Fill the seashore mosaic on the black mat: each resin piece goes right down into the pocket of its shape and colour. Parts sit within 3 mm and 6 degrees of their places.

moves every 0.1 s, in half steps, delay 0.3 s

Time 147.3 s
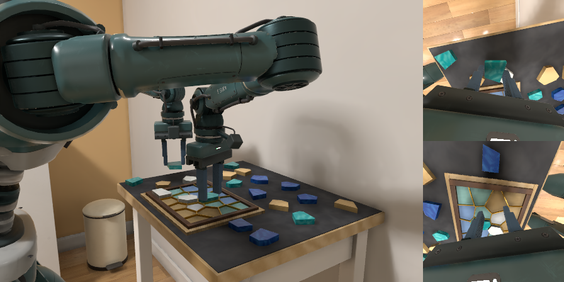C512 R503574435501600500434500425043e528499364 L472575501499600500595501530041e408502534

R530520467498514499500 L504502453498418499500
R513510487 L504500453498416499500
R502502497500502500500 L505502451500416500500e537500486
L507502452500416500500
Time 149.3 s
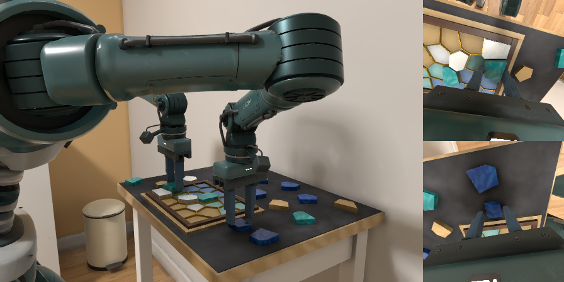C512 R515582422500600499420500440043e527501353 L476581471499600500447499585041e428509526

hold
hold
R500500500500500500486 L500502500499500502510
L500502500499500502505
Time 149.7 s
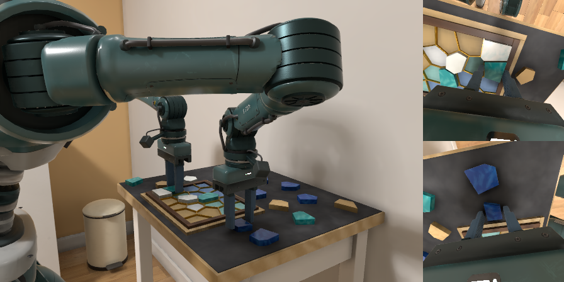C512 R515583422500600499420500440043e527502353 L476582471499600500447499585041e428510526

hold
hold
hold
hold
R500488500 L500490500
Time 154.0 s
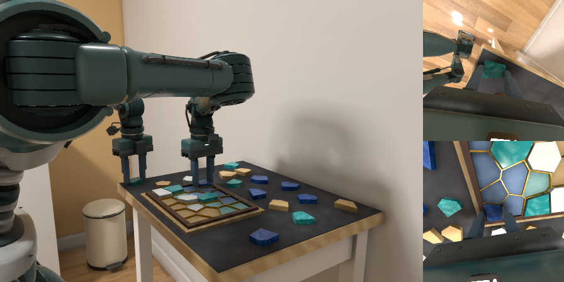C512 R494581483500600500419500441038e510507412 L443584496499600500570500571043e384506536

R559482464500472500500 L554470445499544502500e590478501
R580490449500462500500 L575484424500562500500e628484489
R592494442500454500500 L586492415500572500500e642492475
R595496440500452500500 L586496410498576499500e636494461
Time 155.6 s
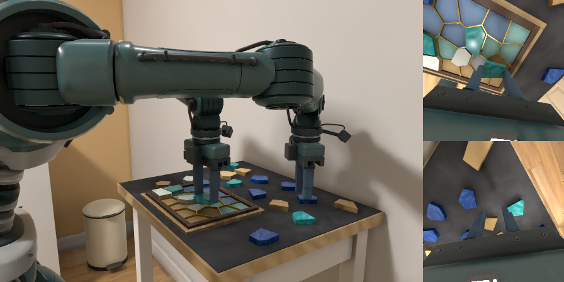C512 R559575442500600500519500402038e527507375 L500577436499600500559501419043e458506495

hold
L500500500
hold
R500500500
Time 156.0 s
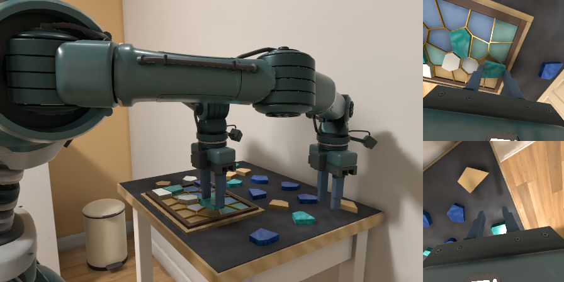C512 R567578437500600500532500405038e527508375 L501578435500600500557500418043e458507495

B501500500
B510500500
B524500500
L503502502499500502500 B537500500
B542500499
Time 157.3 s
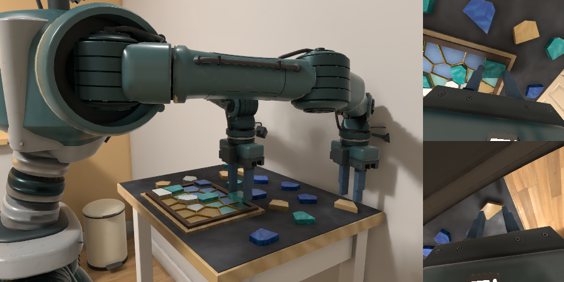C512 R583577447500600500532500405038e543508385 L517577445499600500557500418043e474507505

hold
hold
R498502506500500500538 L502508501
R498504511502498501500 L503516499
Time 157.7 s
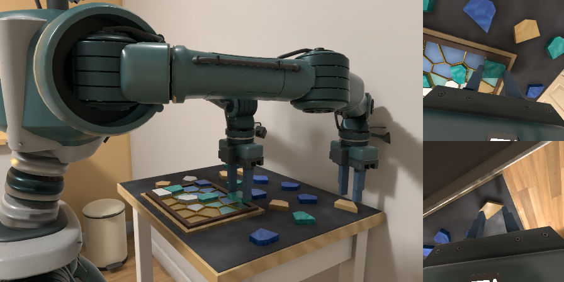C512 R583578447500600500532500405038e543508385 L517578445499600500557500418043e474507505

R499506509 L503518499500502500500
R501506503 L500518500
R500510500 L500516500
R500514500 L500512500
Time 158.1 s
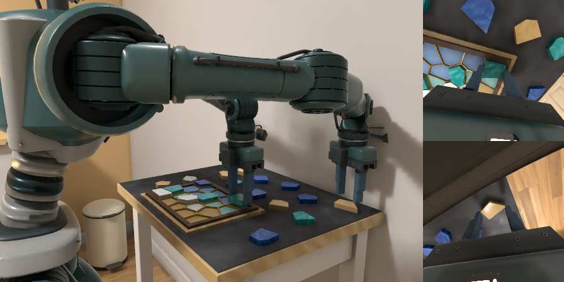C512 R583578449500600501533501405060e542509386 L518580445499600500556500417043e475508504

R500518500
R500518500
R500512500
hold
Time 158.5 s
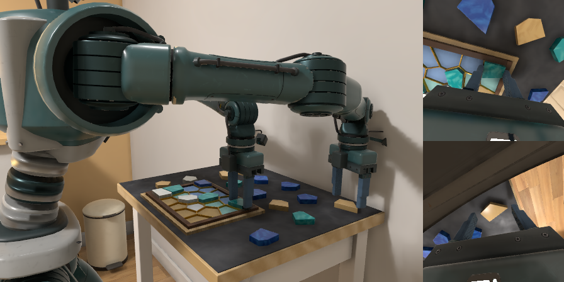C512 R583581449500600501533501405076e542510387 L518582445499600500556500417043e475509504

hold
R501500498500500500484 L500504500500500500510
L500504500500500500505
hold
hold
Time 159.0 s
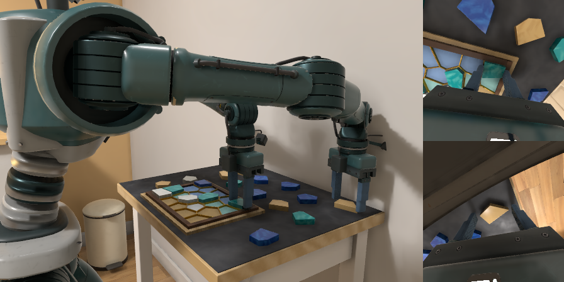C512 R583583449500600501533501405076e542511387 L518582445499600500556500417043e475509504

R500496500 L500496500
R499480502 L500482500
R494460501 L499470502500496500500
R474456495500490500500 L486470510500480500500
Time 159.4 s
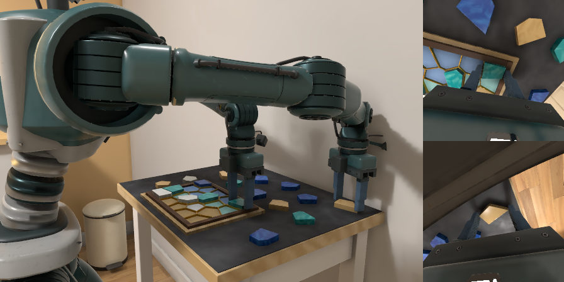C512 R583583449500600501533501405064e542511387 L518583445499600500556500417048e475509504

R447464490500476500500 L471478524500460500500
R415478484500464500500 L456486536500438500500
R394488480499456502500 L446492544499422502500
R385494476499452502500 L441494548501414503500
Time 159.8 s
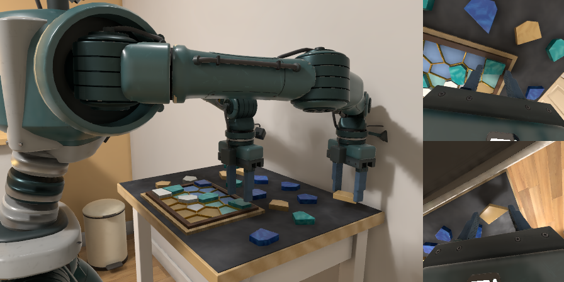C512 R579575448500600501538500407064e543506381 L516577447500600500565500424048e473506508

R383496475499452502500 L441496548502414501500
R385498476501452503500e498490466 L439498547500414500500
R384498478501452503500e498488477 L439500547499414502500
R382500477499452502500 L441500548501414503500e448496548
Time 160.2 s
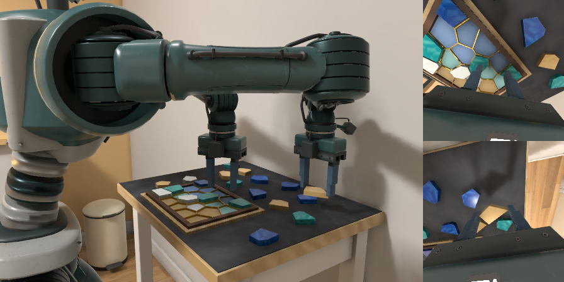C512 R556573443501600500566500425064e544503368 L504575457499600500596501473048e464504520

R383502475499452502500 L441500548502414501500e443496544
R384502478499452502500 L441500548500414500500e439498544
R384504478500452500500 L439504547500414500500e435500542
R385504476500452500500 L441504548502412501500
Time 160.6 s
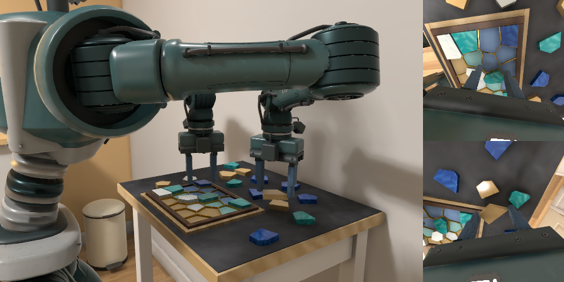C512 R531572438501600501588500453064e544501365 L491575467499600500593501537048e452504531

R387506476499454502500 L441504548501414503500
R406512480499460502500 L439506547499414502500
R430516486499470502500 L443508544500416500500
R462512492499484502500 L453512536500430500500
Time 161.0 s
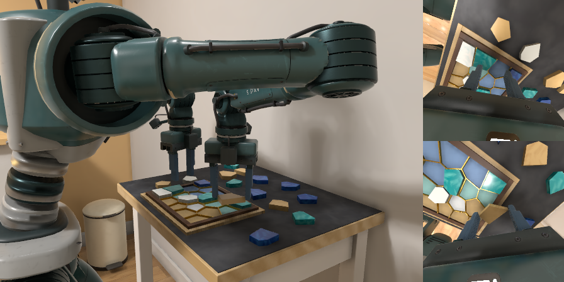C512 R505573432501600500599499488064e544502371 L478576478500600500551500586048e436504540

R488504497 L466516528502450501500
L480512516502472501500
hold
hold
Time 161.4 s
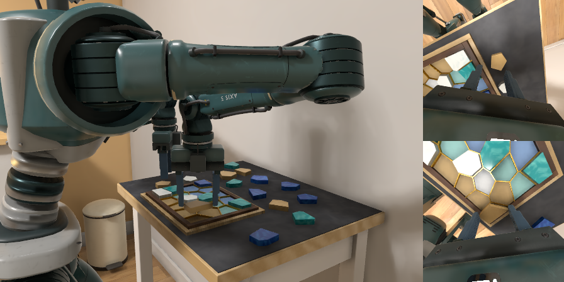C512 R493576430500600500600500507064e544504377 L466578487500600499496501600048e420507545

hold
hold
hold
L501500498
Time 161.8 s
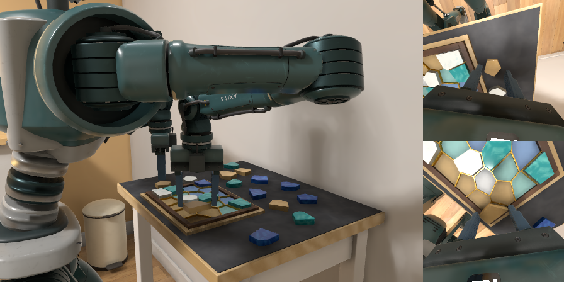C512 R493576430500600500600500506064e544504377 L465579488499600500489500599048e419508545

hold
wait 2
R502504494501500498500 L502512501500500500496
R505508489 L501524503
R504512490 L499526502e504508498
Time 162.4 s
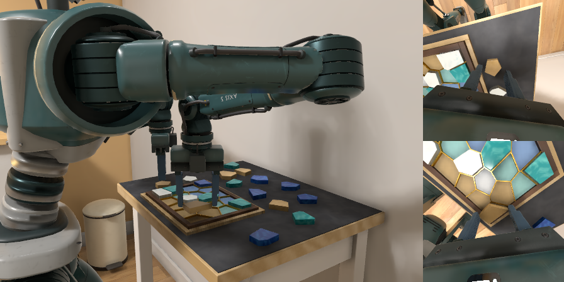C512 R493576430500600500600500506064e544504377 L465579488499600500489500599048e420508545

R500514496 L500520500e507504497
R500516500 L500512500
R500518500
R500514500
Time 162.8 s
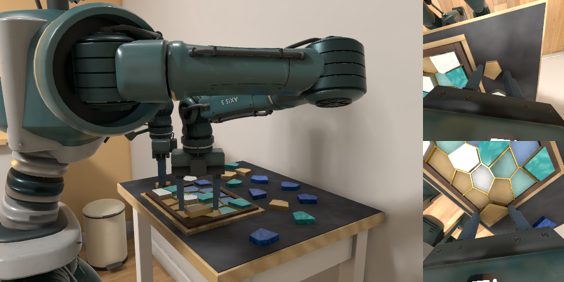C512 R494578428501600500600499506064e544505375 L465584488499600500489500599044e420509545

R500510500
hold
hold
R500502500500500500510 L500500500499502502488
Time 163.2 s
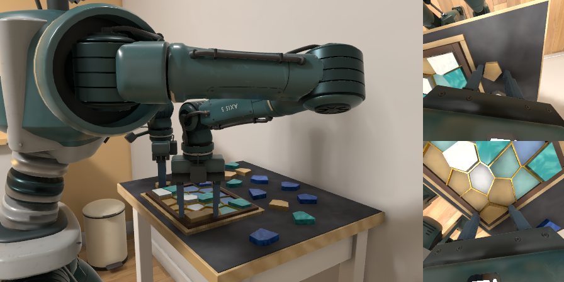C512 R494581428501600500600499506064e544507375 L465584488499600500489500599044e420510545

R500502500500500500505
L501500498500500500500
hold
R500496500 L500496500
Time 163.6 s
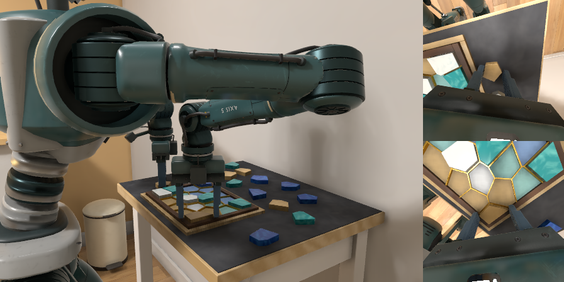C512 R494582428501600500600499506074e544507375 L465584488499600500490500599037e420510545

R500484500 L500478500
R503472502500504500500 L501460498500504500500
R520470510500522500500 L505458489500520500500
R540474519500544500500 L509466475500542500500
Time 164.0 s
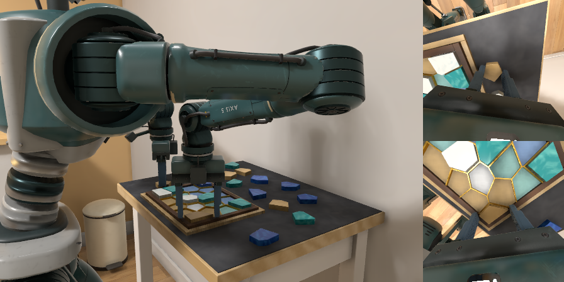C512 R494580428501600500600499506069e544506375 L465582488499600500489500599036e420509545

R563484528500568500500 L516478460500566500500
R577492535500586500500 L521488449500582500500e568484482
R585498538500592500500 L521494445500588500500
R585498538500594500500 L520498446500590500500
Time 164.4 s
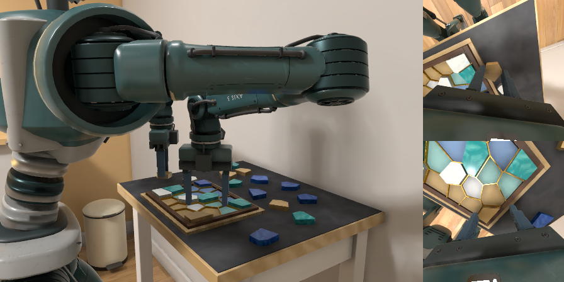C512 R502575432501600500597499475069e544504371 L467575483499600500520500598036e426505544

R585500538500594500500e501500503 L520498446498590499500
R585502538500594500500e500500512 L521498445497590501500
R583504537501594498500e499506516 L523500446500590500500
R581508537501590498500e500508519 L521500445500590500500
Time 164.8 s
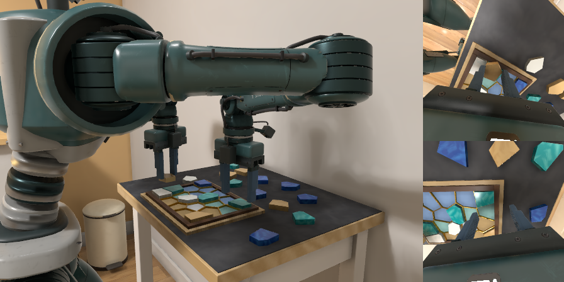C512 R520574441500600500556500417069e544504370 L471574471499600500577501563036e442503538

R568516531501574498500e499510523 L520502446498590499500
R550520522501556498500 L520502446498590499500
R526512512501530498500 L520504446498590499500
L520506446500586500500e547496456
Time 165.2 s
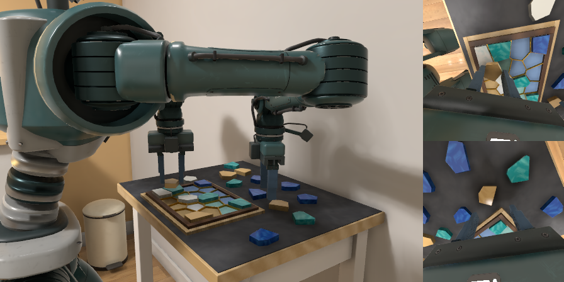C512 R537576448500600500494500400069e544506374 L476574459499600500600501500036e455503529

R500500500 L516514456500572500500e539500458
L512518467500554500500
L506512483498530499500
hold
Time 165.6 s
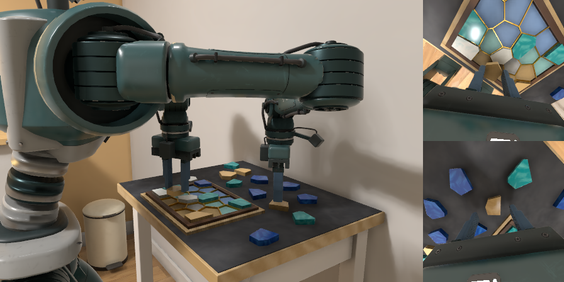C512 R541577450501600500480500402069e544506376 L480576448499600500581501441036e465502519

hold
hold
R500512500499500502481 L499508502502500501500
R500524500 L499514502
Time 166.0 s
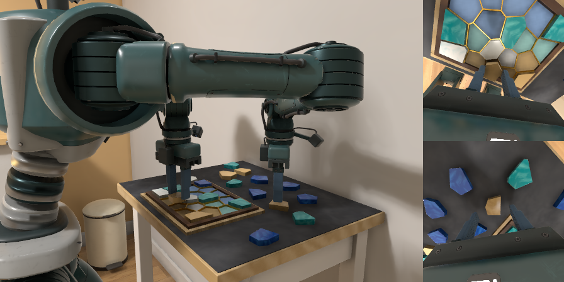C512 R541578450501600500481500402069e544506376 L481577445500600500572500431036e467503517

R497526501 L500518500
R499522502 L500518500
R500512500 L500514500
R501504498 L500510500
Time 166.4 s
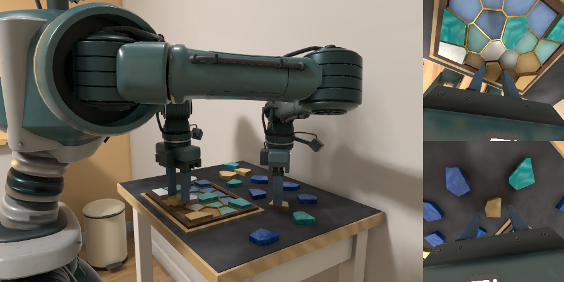C512 R541581450500600500481500402050e544508377 L481580446499600500572501431036e467505516

L500506500
R500500500
hold
hold
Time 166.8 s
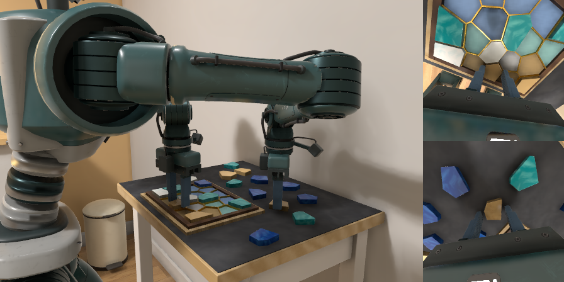C512 R541583450500600500480500402050e544509377 L481582446499600500572501431036e467506516

R500500500500500500483 L500500500500500500510
L500500500500500500505
hold
hold
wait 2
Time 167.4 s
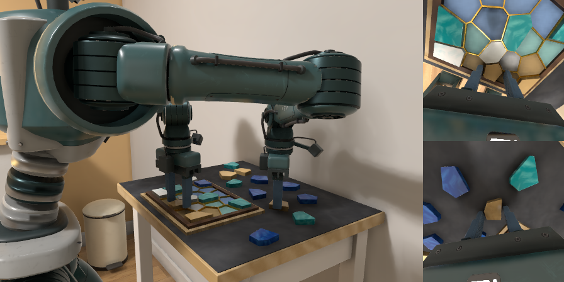C512 R541583450500600500480500402037e544509377 L481582446499600500572501431041e467506516

R500488500 L500492500
R500468500 L500478500
R500464500 L506470513500498500500
L516474539500492500500
R498488485500504500500 L526482567500484500500
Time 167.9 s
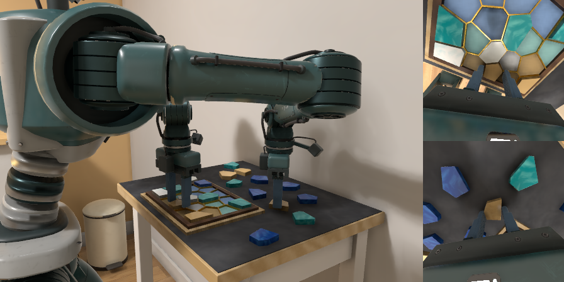C512 R541581450500600500480500402037e544508376 L481581445499600500572501431041e467505516

R495480459500510500500 L534490591500478500500
R477476436502518501500 L536494604500476500500
R444482424500526500500 L537496609502476501500
R414490445499532502500 L539498610502476501500
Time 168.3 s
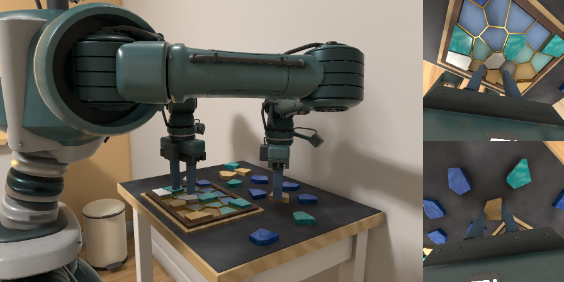C512 R540576447500600500478500402037e544506371 L485576456499600500578501437041e458502526

R391496485499532502500 L544500609500474500500
R381498519499528502500 L552500604501472498500e469494518
R382500536499524502500 L562500596501472498500
R385500545499522502500 L577502580500472500500
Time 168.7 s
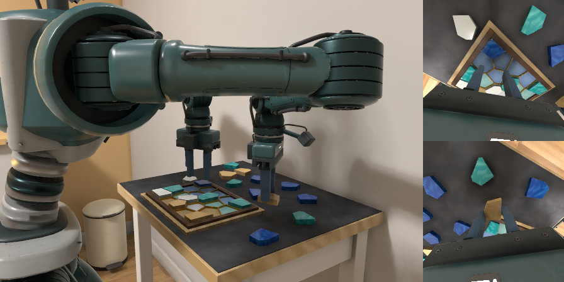C512 R526573434500600501459501409037e543505363 L494575480499600500588501453041e446501535

R387502551500522500500e488508616 L593504559500470500500
R388504552500522500500 L605504532503470499500
R388506552502522501500 L612506503503474499500
R400508545502518501500 L603510483501480498500
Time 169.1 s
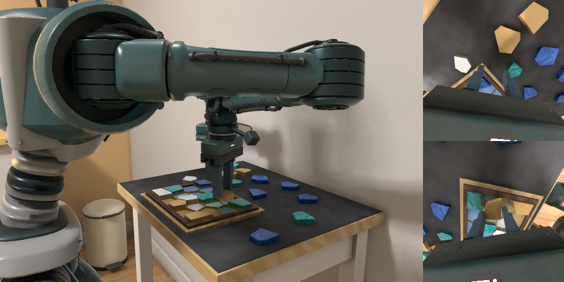C512 R501573443501600499443500418037e543507385 L509576499499600499596501473041e448502534

R419516534502514501500 L581516473501486498500
R447516523502510501500 L550514477501490498500
R477508509500506500500 L523508486
hold
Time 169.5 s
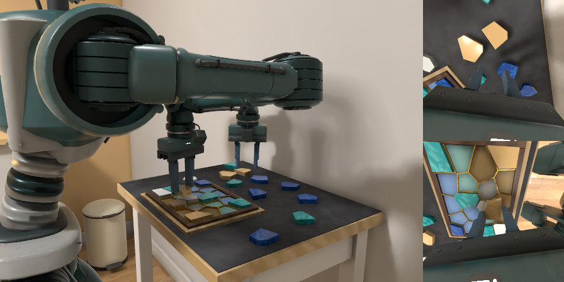C512 R478575453501600500432501427037e535511407 L531578500498600500600502491041e464507520

hold
hold
R501504498 L501502498500500500521
R502510497501498503500 L500506496499500497500
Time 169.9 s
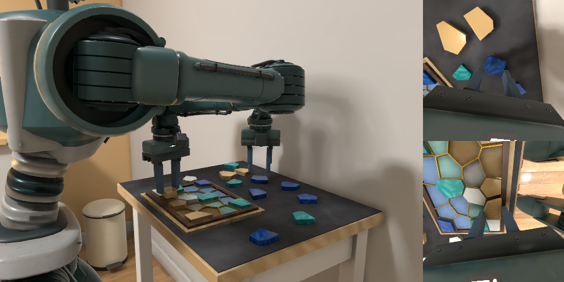C512 R473577455501600500429501430037e533512410 L536579498499600500600501494041e466508517

R501512498 L500514496
R501512498500500500500 L500518500
R500512500 L500522500
R500510500 L500522500
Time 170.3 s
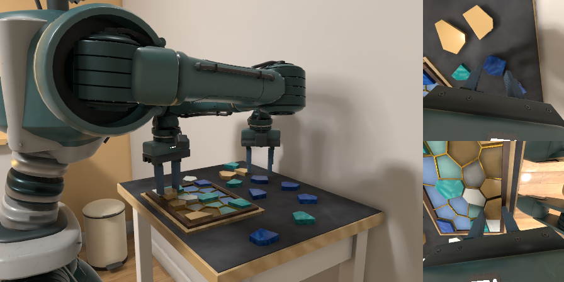C512 R474578454500600500429500429037e534513409 L536580497500600500600500494058e466508517

hold
L500502500
hold
L500500500
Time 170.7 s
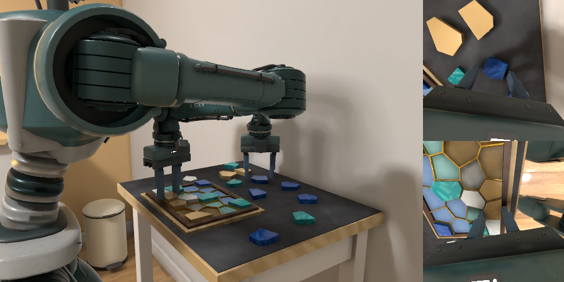C512 R474580454500600500429500429037e533514409 L536585497500600500600500494062e466511517

R500500500500500500510 L500500500500498500484
R500500500500500500505
hold
hold
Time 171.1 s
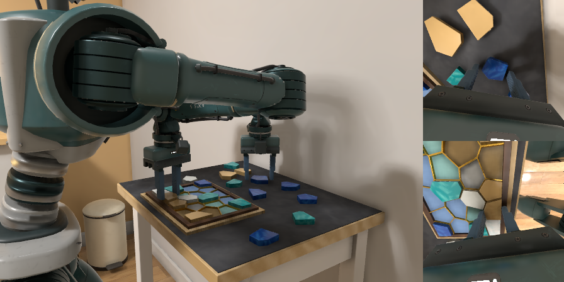C512 R474580454500600500429500429042e533514409 L536585497500600500600500495057e466510517

R500498500 L500496500
R500490500 L500478500
R504480500500504500500 L497460501500498500500
R526478493500520500500 L476456504500478500500e482464524
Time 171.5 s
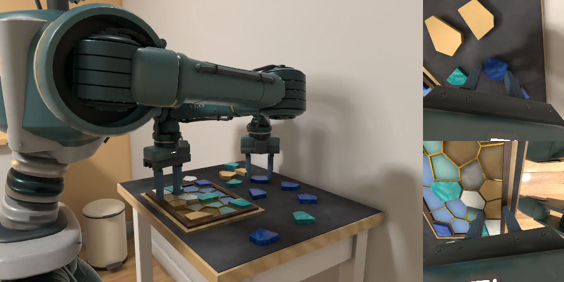C512 R474580454500600500429500429042e533514409 L536584497500600500600500495050e466510517

R555482485500538500500 L452464505499456502500
R584488480500560500500 L429476504499432502500
R604492479498578499500 L413490502499414502500
R609496482498586499500 L412496496499408502500
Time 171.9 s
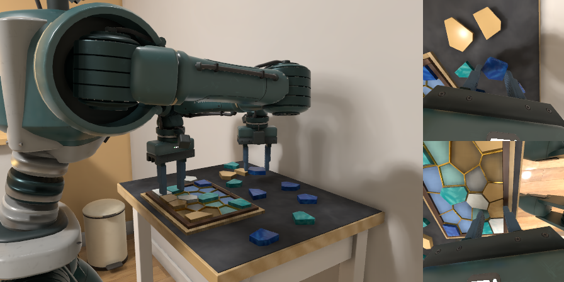C512 R480576453500600500419500441042e537512404 L531576498500600500599500512050e462504522

R606498487500586500500 L415498488499406502500
R603498495500586500500 L419498479499406502500
R598500503498586499500e507494459 L424500470499406502500
R592500512498586499500e502492478 L432502461499406502500e476488511
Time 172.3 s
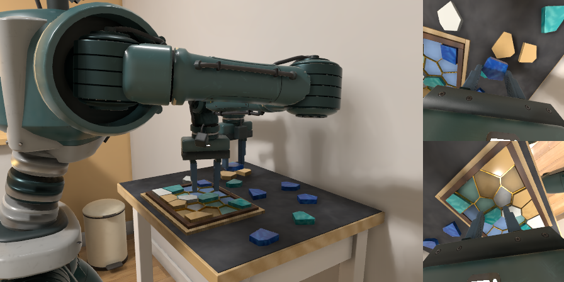C512 R502574449500600500400500499042e542511385 L512574497500600500570500571050e449500533

R588500518499586497500 L436504455499406502500
R584500525501586498500 L440506445501404503500
R578502533500586500500 L448508441501408503500
R573504542500586500500 L459514445500424500500
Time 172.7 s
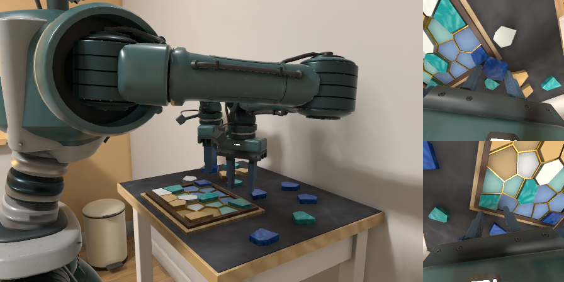C512 R523574451500600500421500561042e543510379 L497574489500600500507500600050e443498537

R569504549499586497500 L473518457500442500500
R563502557499586497500 L486512474499468502500
R559504564501588498500
R554506572501588498500
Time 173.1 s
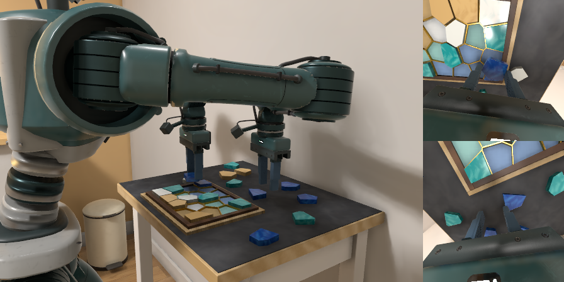C512 R539575460500600500475500597042e542512385 L487577478499600500451499587050e445500535

R546508577501584498500
R535512568501568498500
R525516554501550498500
R513510532501528498500
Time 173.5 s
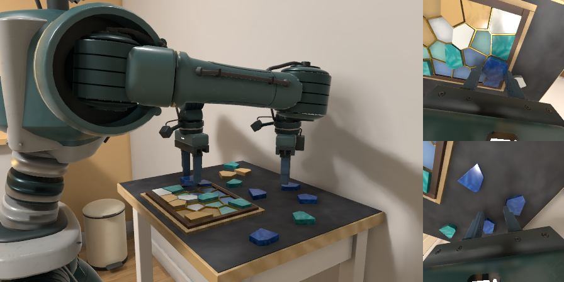C512 R551576475500600500540500591042e537514401 L487577477499600500447499585050e446500535

hold
hold
hold
R498504503500500500514 L499508502501498498500
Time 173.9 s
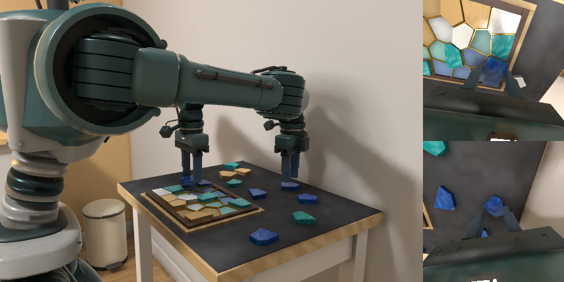C512 R555578483500600500562500579042e533515411 L487577477499600500448499585050e446500535

R497508505 L501516503
R496512502500498500500 L502518501
R500516500 L500518500
R500520500 L500514500e504500498
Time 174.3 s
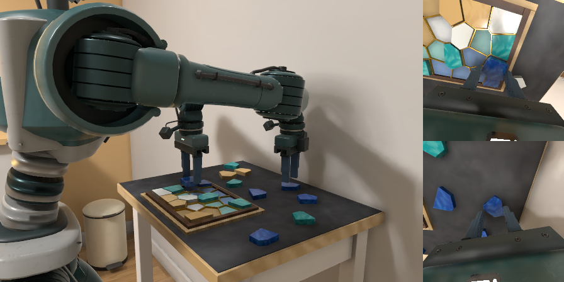C512 R554579483500600500561500579051e532515411 L487579477499600500447499585050e446501535

R500518500 L500510500
R500510500
R500504500
hold
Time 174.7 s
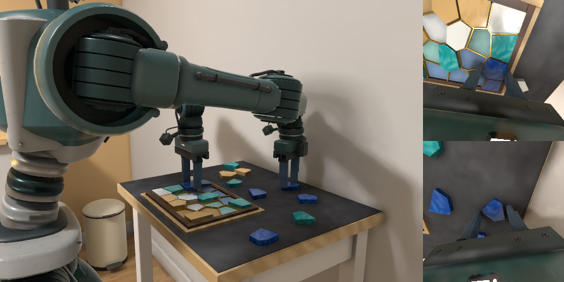C512 R554582483500600500561500579056e532517412 L487582477499600500447499585050e447502535

hold
R500500500500500500484 L500502500500500500510
L500502500500500500505
hold
hold
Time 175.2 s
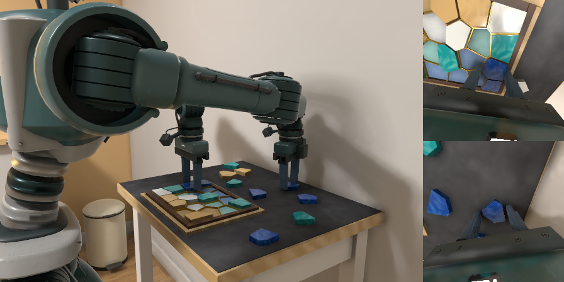C512 R554583483500600500561500579056e531517412 L487582477499600500447499585050e447502535

hold
hold
R500496500500500500496 L500496500
R500480500 L500484500
R498462499500496500500 L501472503500502500500
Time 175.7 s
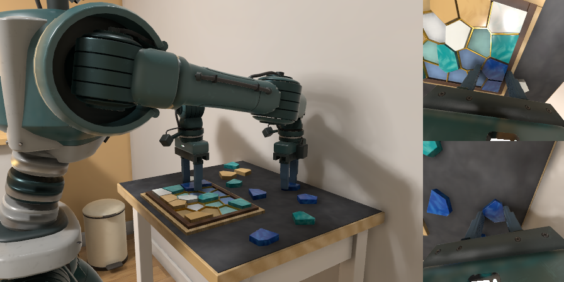C512 R554583483500600500561500579043e531517412 L487583477499600500447499585055e447502535

R482458495500478500500 L508470524500514500500
R462468490500456500500 L515476550500528500500
R441480484500432500500 L527484577500544500500
R426490479499416502500 L540490594500558500500
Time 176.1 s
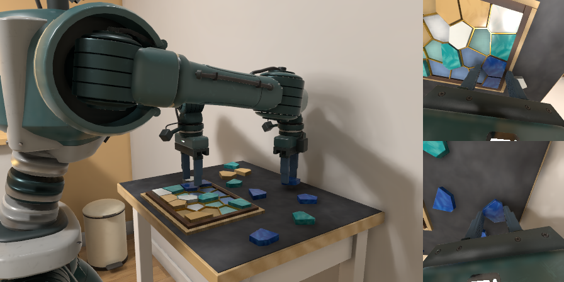C512 R553576483500600500555500584043e533514410 L488578479499600500451499587055e445500536

R420494477499408502500 L552496597500568500500
R420496477499406502500 L559500593500572500500
R421498475499406502500 L570502583500576500500
R420500477500406500500 L581502573501578498500
